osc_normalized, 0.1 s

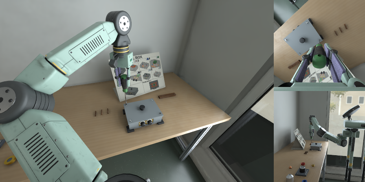R 655 -72 230, 1 0 -100, 57 82 0, 30. Base. Head -16 37. Camera 239 -23 492, 77 -21 -61, -27 -96 0

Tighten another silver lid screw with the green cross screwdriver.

[0.000, 0.000, 0.000, 0.000, 0.000, 0.000, 1.00, 0.000, 0.000, 0.000, 0.000, 0.000]
